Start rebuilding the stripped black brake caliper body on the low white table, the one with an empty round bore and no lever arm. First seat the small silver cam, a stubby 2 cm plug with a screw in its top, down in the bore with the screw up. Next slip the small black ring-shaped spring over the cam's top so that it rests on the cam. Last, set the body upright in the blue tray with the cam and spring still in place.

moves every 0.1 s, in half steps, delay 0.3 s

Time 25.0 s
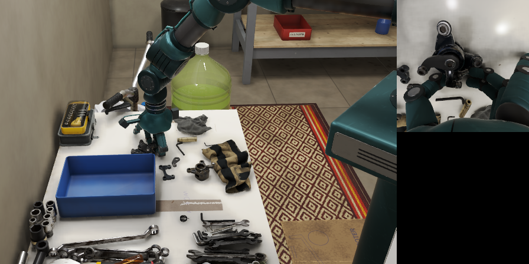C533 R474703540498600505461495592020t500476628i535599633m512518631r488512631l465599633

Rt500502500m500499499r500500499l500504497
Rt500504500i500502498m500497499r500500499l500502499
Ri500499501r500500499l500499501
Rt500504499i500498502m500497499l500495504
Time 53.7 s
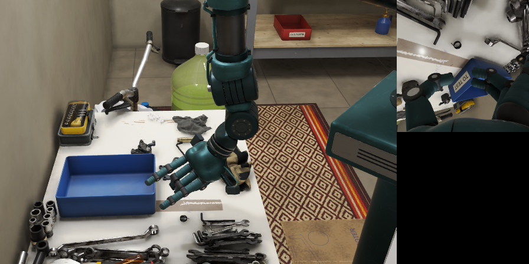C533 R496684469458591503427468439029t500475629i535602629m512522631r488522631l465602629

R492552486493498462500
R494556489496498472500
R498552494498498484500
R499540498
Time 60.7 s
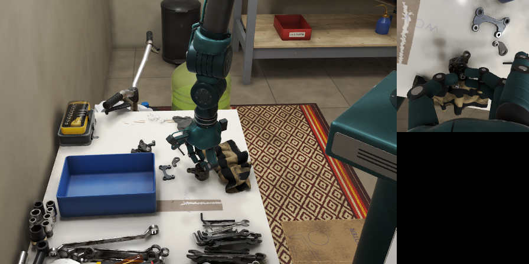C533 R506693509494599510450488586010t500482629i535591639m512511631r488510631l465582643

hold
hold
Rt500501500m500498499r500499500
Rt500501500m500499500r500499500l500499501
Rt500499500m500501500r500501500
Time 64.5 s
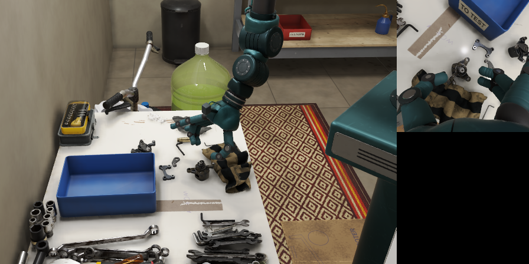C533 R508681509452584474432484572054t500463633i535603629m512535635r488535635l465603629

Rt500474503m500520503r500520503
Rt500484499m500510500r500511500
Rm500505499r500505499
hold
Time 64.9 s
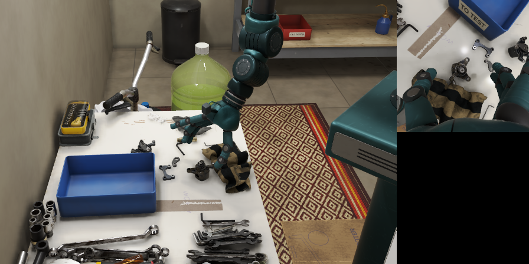C533 R508681509452584474432484572119t500432646i535603629m512569647r488569647l465603629

Rt500501500m500499500r500499500
R500504500t500505500m500494500r500495500
R500510500t500508500m500490500r500491500
R500514500t500510500m500489500r500490500
R498512501t500510499m500489500r500489500
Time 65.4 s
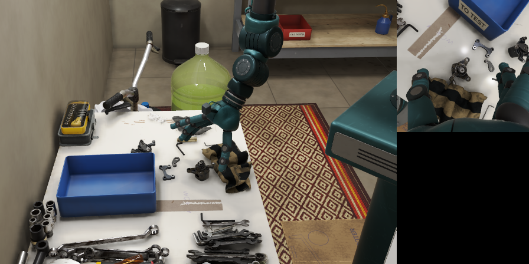C533 R508682509452584474432484572126t500427645i535603629m512571647r488572647l465603629

R500512500t500508499m500489500r500489500
R499514498502502499500t500507499m500489500r500489500
R499514498t500506500m500489500r500489500
R500512500t500507500m500489500r500489500
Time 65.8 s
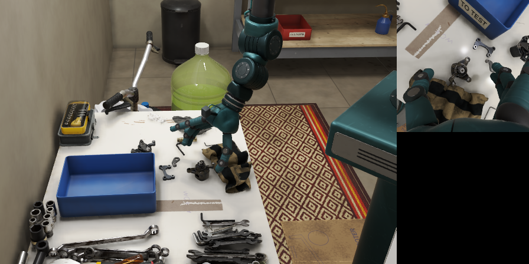C533 R508684510452584474432484572102t500437645i535603629m512557647r488558647l465603629

R501512502t500508500m500488500r500489500
R500512500t500509500m500489500r500489500
R500514500t500510500m500495500r500496500
R500514500t500510500m500496500r500495500
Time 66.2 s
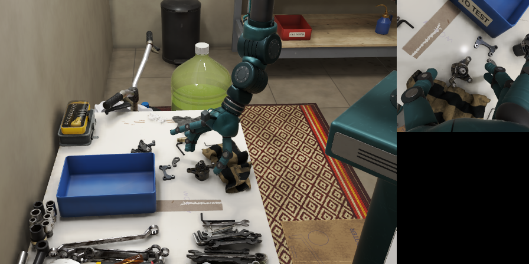C533 R508687510452584475433484572083t500443645i535603629m512544647r488546647l465603629

R500514500t500510500r500496500
R500512500t500511500
R500512500t500501499m500497499
R500512500t500509499i500496503m500491499r500491499l500498502
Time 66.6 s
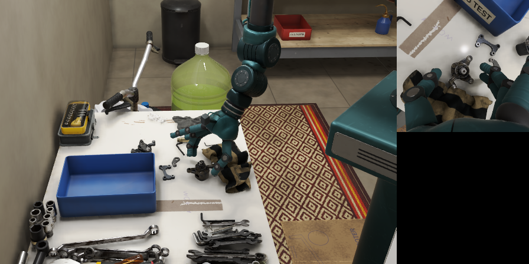C533 R508690510452584475433484572068t500452645i535603629m512538647r488539647l465603629

R500514500t500500499i500500499m500499500r500499499l500500499
R500514500t500503500i500501499r500501500
R500512500t500503500
R500512500l500504496
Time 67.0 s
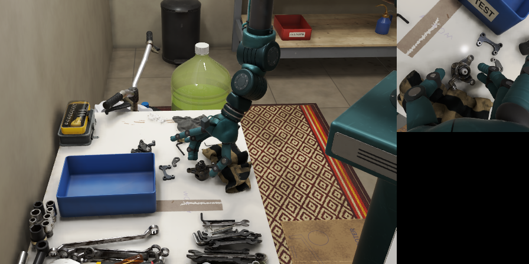C533 R508692510452584475433484572056t500458644i535600631m512532646r488533646l465602630

R500512500r500501500l500504496
R500512500m500501500l500504496
R500508500
hold
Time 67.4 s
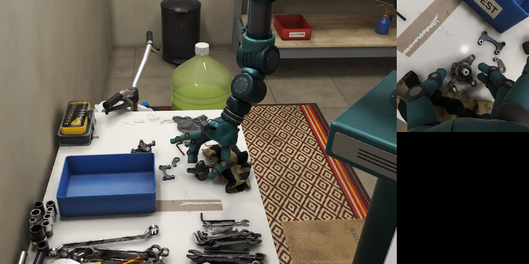C533 R508695510452584475433484572057t500460645i535603629m512535647r488536647l465600632

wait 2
Rt500504500m500497500r500496500l500504497
Rt500505500m500495500r500495500
Rt500505500r500495500
Rt500505500m500495500r500495500
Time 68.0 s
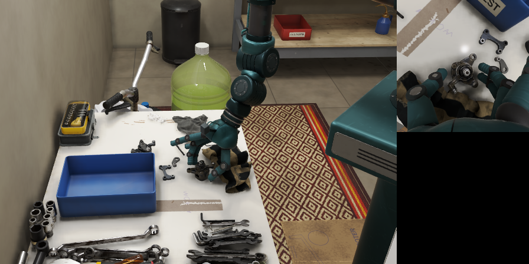C533 R508696510452584475433484572056t500461645i535603629m512536647r488536647l465599632

Rt500505500m500495500r500495500
Rt500505500m500495500r500495500
Rt500505500m500495500r500494500
Rt500505500m500495500r500495500
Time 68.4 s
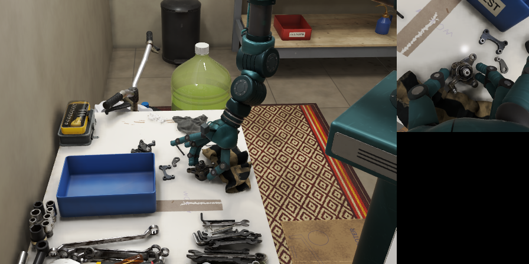C533 R508696510452584475433484572046t500466645i535603629m512530647r488530647l465602629

Rt500501500m500495500r500500499
Rm500495500r500501500
Rt500504499i500499501m500498499r500496499
Rt500509498i500495504m500495499r500492499l500497503
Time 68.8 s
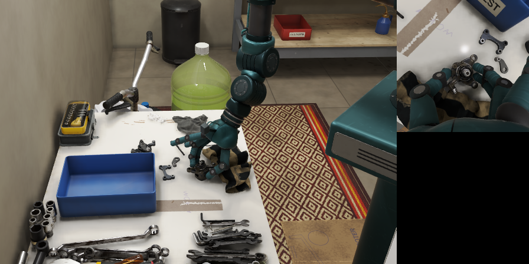C533 R508696510452584475433484572038t500469645i535603629m512525647r488526647l465602629

Rt500513497i500494505m500493498r500490498l500494505
Ri500494505m500492498l500494505
Rt500512497i500494505r500491498l500494505
Ri500494505l500494505
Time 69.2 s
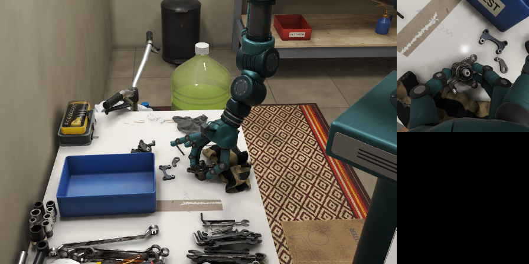C533 R508696510452584475433484572036t500470645i535599632m512524647r488525647l465600631

Ri500493505l500494505
Ri500493504m500492498l500494504
Ri500493504l500496503
R500496500i500493504l500497502
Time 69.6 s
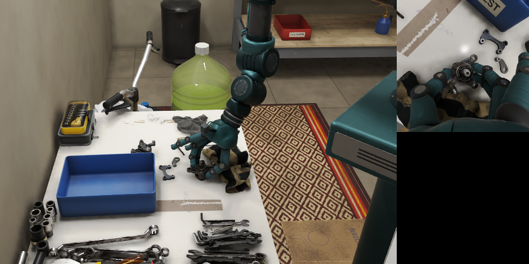C533 R508696510452584475433484572036t500470645i535593637m512524647r488525647l465593637

R499478498i500493504l500497502
R495454497500498500500i500493504l500499501
R482426494500496500500
R467406488500492500500
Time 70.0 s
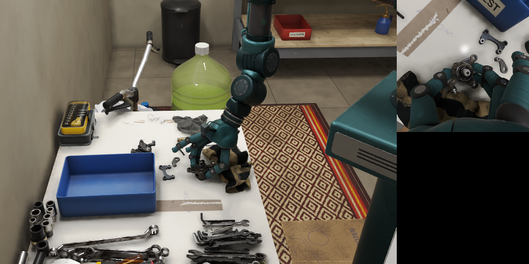C533 R508694509452584475433484572036t500470644i535584642m512524647r488525647l465589640

R444406478500488500500
R425420470502484499500
R410442464500482497500
R401460461499480498500i500499500
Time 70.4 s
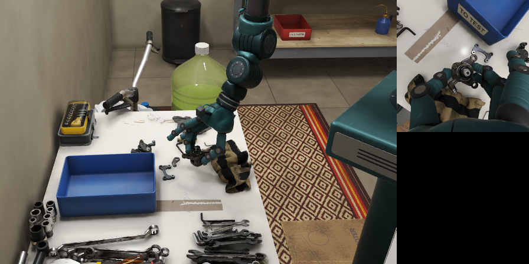C533 R502677507454584473429483569036t500470644i535580645m512524647r488525647l465588641

R395476461500478500500
R394486459500478500500
R391492456500476500500
R391498456498476501500
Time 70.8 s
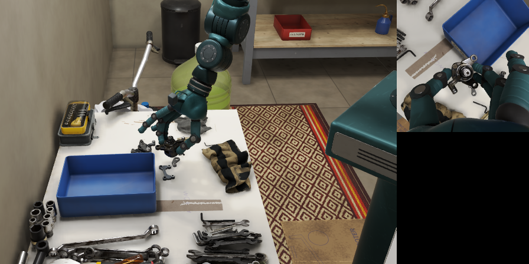C533 R482668499459585467420484558036t500470644i535579645m512524647r488525647l465588641

R398504458500478503500
R403512462500480503500
R428522470500486503500
R455528482498492501500
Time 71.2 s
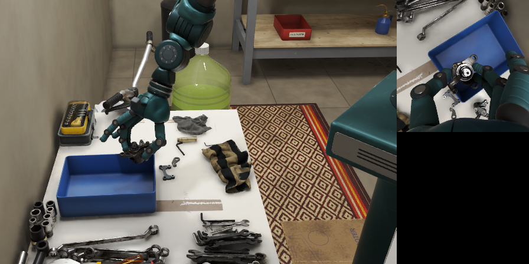C533 R460668490465585460412484544036t500470644i535579645m512524647r488525647l465588641

R479520493498496501500
R493508498
R500500500
hold
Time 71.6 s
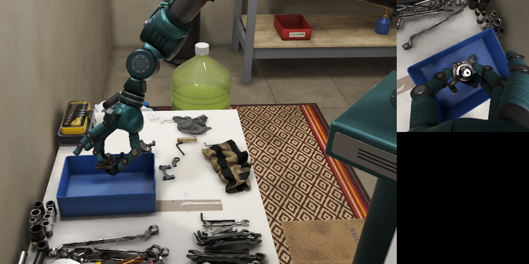C533 R449673485468584457408484537036t500470644i535579645m512524647r488525647l465588641

hold
R498526501
R498556501
R502572499
R500566500
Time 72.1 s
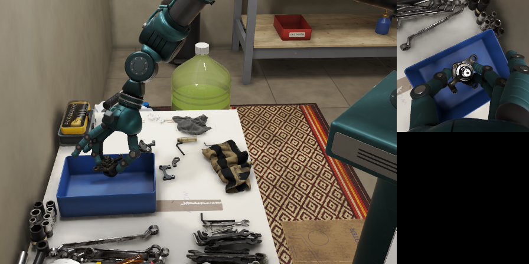C533 R449673485468584457409484537036t500470644i535579645m512524647r488525647l465588641

R501558502
R501544502
R500532500
R500524500
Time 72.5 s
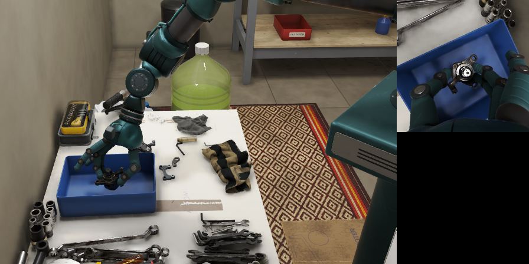C533 R449687485468584457408484537036t500470644i535579645m512524647r488525647l465588641

R500516500
R500512500
hold
R500502500
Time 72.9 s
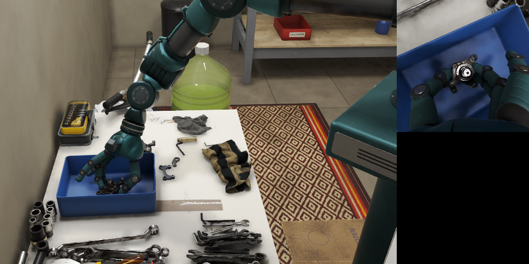C533 R449693485468584457409484537036t500470644i535579645m512524647r488525647l465588641

hold
hold
R500500500t500506499m500496499r500495499
Rt500499500m500499500r500499500l500501500
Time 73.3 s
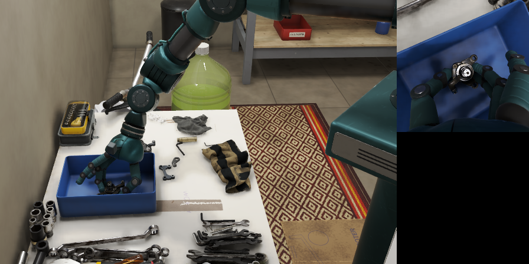C533 R449695485468584457409484537036t500470644i535579645m512524647r488525647l465588641

Rm500501500r500501500
Rt500499500
Rm500502500r500501500
Rt500499500m500502500r500501500l500499501
Rt500495500i500502499m500506500r500506500l500501500
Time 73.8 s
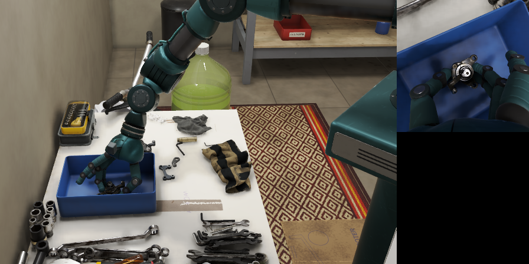C533 R449695485468584457409484537039t500469645i535579645m512526647r488527647l465588641

Rt500490500i500512493m500510500r500509500l500507495
Rt500488500i500517491m500512500r500511500
Rt500491500i500516490m500510500l500512491
Rt500495500i500513491m500506500
Ri500508493
Ri500506495l500506495
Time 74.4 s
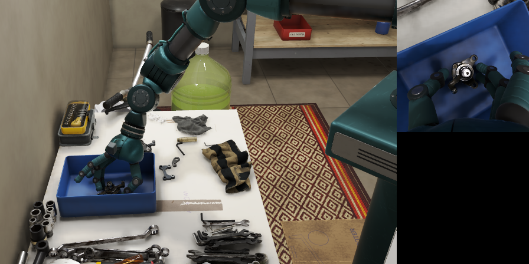C533 R449695485468584457409484537056t500461645i535591638m512536647r488536647l465591639

hold
Rl500503497
Ri500501499
R500494500
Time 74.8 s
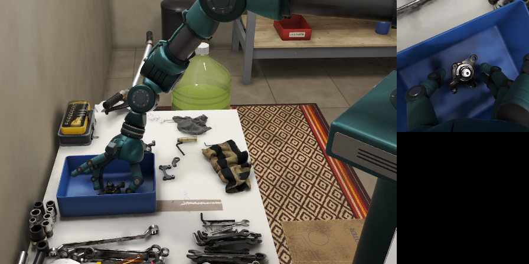C533 R449695485468584457409484537062t500458645i535601630m512539647r488539647l465600631

R500484500l500503497
R500464500
R500444500
R500420500
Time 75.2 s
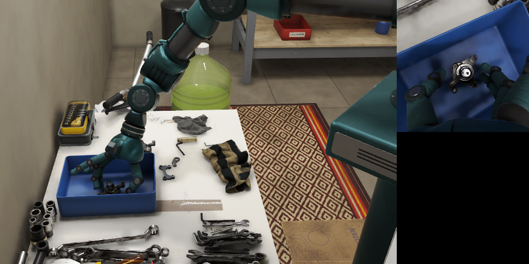C533 R449693485467584457409484537063t500458645i535602629m512539647r488539647l465600632

R500406500
R507402499504502502500
R519408495512504508500
R534422491520506512500
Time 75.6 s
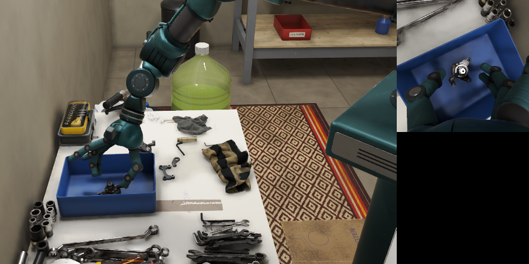C533 R449678485467584457409483537063t500458645i535602629m512539647r488539647l465600631

R543438489525508516500
R545452490528508516500
R545462490528508516500
R535472493521506514500
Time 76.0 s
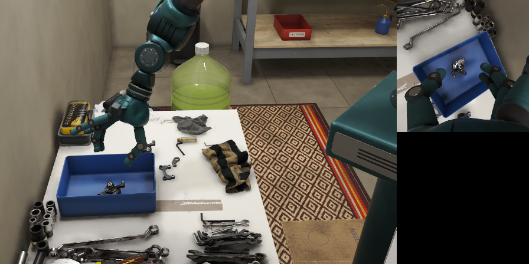C533 R455662484458585469412471539063t500458645i535603629m512540647r488539647l465600631

hold
R504498499504502502500
hold
hold
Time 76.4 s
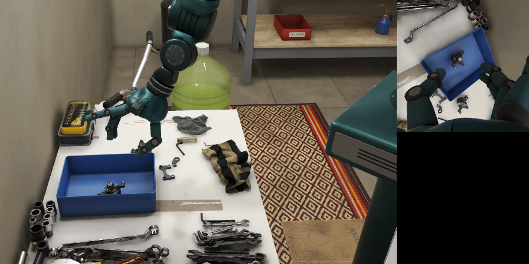C533 R462656483449584483417457537063t500458645i535603629m512540647r488539647l465600631

hold
hold
hold
hold
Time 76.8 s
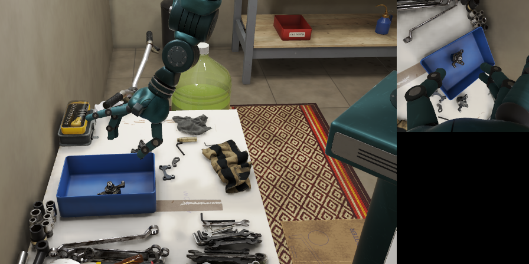C533 R462656483449584484418457537063t500458645i535603629m512540647r488539647l465600631

hold
hold
hold
hold
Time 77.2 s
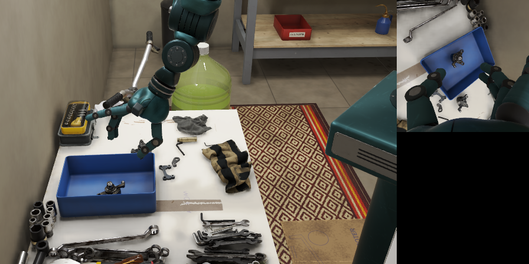C533 R462656483449584484418457537063t500458645i535603629m512540647r488539647l465600631

hold
hold
hold
hold
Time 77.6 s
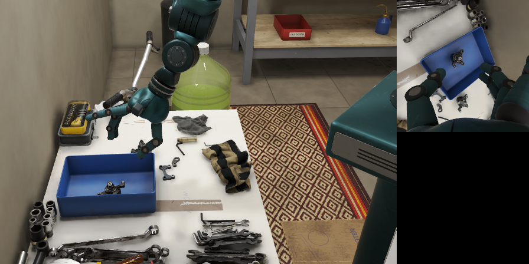C533 R462656483449584484418457537063t500458645i535603629m512540647r488539647l465600631

done
